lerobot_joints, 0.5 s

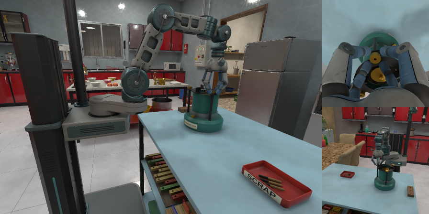R joints 40 -37 17 86 0 76 -111, 585 -128 236, 0 0 -100, -31 95 0, 34, tips 0 -27 157, 27 0 157, 0 27 157, -27 0 157. Torso joints 579. Base. Camera 72 -758 374, 33 90 -29, 94 -34 2
{"j1.pos": 39.9, "j2.pos": -36.8, "j3.pos": 17.2, "j4.pos": 86.5, "j5.pos": -0.2, "j6.pos": 76.4, "j7.pos": -111.2, "grip.pos": 21, "thumb_x.pos": 0.0, "thumb_y.pos": -26.7, "thumb_z.pos": 157.2, "index_x.pos": 27.2, "index_y.pos": 0.0, "index_z.pos": 157.0, "middle_x.pos": 0.0, "middle_y.pos": 26.5, "middle_z.pos": 156.8, "ring_x.pos": -26.6, "ring_y.pos": 0.0, "ring_z.pos": 157.2, "t1.pos": 578.7, "forward.pos": 0.0, "left.pos": 0.0, "turn_left.pos": 0.0}

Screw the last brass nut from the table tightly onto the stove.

{"j1.pos": 42.5, "j2.pos": -40.3, "j3.pos": 18.4, "j4.pos": 84.9, "j5.pos": 0.0, "j6.pos": 76.9, "j7.pos": -142.0, "grip.pos": 15, "thumb_x.pos": 0.0, "thumb_y.pos": -19.9, "thumb_z.pos": 157.3, "index_x.pos": 22.0, "index_y.pos": 0.0, "index_z.pos": 157.0, "middle_x.pos": 0.0, "middle_y.pos": 22.4, "middle_z.pos": 156.8, "ring_x.pos": -20.6, "ring_y.pos": 0.0, "ring_z.pos": 157.3, "t1.pos": 578.7, "forward.pos": 0.0, "left.pos": 0.0, "turn_left.pos": 0.0}
